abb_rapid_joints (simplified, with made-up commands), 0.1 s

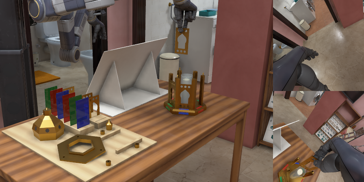R joints 42 102 -85 65 123 -65 -37, 604 -164 344, 5 7 -100, 52 85 9, 0, tips 15 42 124, 23 53 126, 7 54 125, -10 43 56, -22 42 51. L joints 79 20 -10 119 9 -101 -4, 243 549 171, 0 0 -100, -50 -86 0, 96, tips 15 12 123, 21 -106 124, 4 -106 125, -13 -107 122, -28 -104 102. Torso joints 610. Base. Camera 336 -1516 553, 6 94 -33, 100 -6 1
T_ROB_R: MoveAbsJ [42.5,102.3,-84.6,65.3,123.4,-65.2,-37.5], v10, fine, tool0;
T_ROB_R: g_MoveTo 0.0;
T_ROB_R: Set_thumb [15.1,42.0,124.4];
T_ROB_R: Set_index [23.5,53.2,125.7];
T_ROB_R: Set_middle [6.9,53.7,125.0];
T_ROB_R: Set_ring [-10.0,42.9,55.8];
T_ROB_R: Set_little [-21.8,41.5,50.9];
T_ROB_L: MoveAbsJ [79.0,19.6,-10.5,119.2,8.6,-101.5,-3.6], v10, fine, tool0;
T_ROB_L: g_MoveTo 96.0;
T_ROB_L: Set_thumb [15.1,12.0,123.1];
T_ROB_L: Set_index [21.1,-105.7,124.2];
T_ROB_L: Set_middle [4.0,-106.2,125.3];
T_ROB_L: Set_ring [-12.5,-106.9,121.5];
T_ROB_L: Set_little [-28.1,-104.4,102.2];
Set_torso [610.3];
Set_base [0.0,0.0,0.0];

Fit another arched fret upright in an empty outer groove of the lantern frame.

T_ROB_R: MoveAbsJ [39.9,103.5,-88.0,66.9,112.6,-56.0,-17.4], v200, fine, tool0;
T_ROB_R: Set_thumb [17.0,58.3,117.5];
T_ROB_R: Set_index [21.9,43.9,121.6];
T_ROB_R: Set_middle [5.4,46.7,121.8];
T_ROB_R: Set_ring [-10.1,43.2,55.7];
T_ROB_R: Set_little [-21.3,41.1,51.0];
T_ROB_L: MoveAbsJ [78.9,19.7,-10.5,119.1,8.6,-101.6,-3.6], v10, fine, tool0;
